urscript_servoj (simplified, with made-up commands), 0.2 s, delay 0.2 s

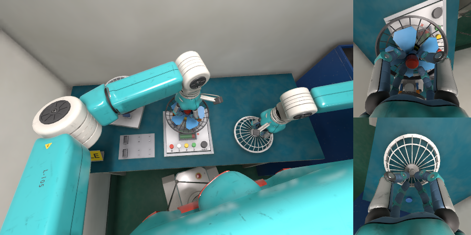R joints 42 67 -74 135 56 -78 107, 268 -272 83, 0 0 -100, 88 -47 0, 19, tips 0 -16 123, 16 0 123, 0 16 123, -16 0 123. L joints 72 17 -70 90 73 -92 99, 395 -7 164, -1 0 -100, -97 -25 0, 39, tips 0 26 123, 26 0 123, 0 -26 123, -26 0 123. Torso joints 521. Base. Camera 168 91 694, 37 -9 -93, -29 -96 -2
right: servoj([0.7322, 1.1716, -1.2941, 2.3525, 0.9766, -1.3544, 1.8697])
right: rq_move(216)
right: set_thumb([0.000, -0.016, 0.123])
right: set_index([0.016, 0.000, 0.123])
right: set_middle([0.000, 0.016, 0.123])
right: set_ring([-0.016, 0.000, 0.123])
left: servoj([1.2591, 0.2937, -1.2281, 1.5733, 1.2682, -1.6047, 1.7249])
left: rq_move(176)
left: set_thumb([0.000, 0.026, 0.123])
left: set_index([0.026, 0.000, 0.123])
left: set_middle([0.000, -0.026, 0.123])
left: set_ring([-0.026, 0.000, 0.123])
set_torso([0.521])
set_base([0.000, 0.000, 0.0000])

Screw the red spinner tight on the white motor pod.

right: set_index([0.017, 0.000, 0.123])
right: set_ring([-0.017, 0.000, 0.123])
left: servoj([1.1812, 0.2626, -1.1377, 1.5765, 1.1779, -1.6915, 2.5842])
left: rq_move(180)
left: set_thumb([0.000, 0.024, 0.123])
left: set_index([0.024, 0.000, 0.123])
left: set_middle([0.000, -0.024, 0.123])
left: set_ring([-0.024, 0.000, 0.123])
set_base([0.000, 0.000, 0.0005])
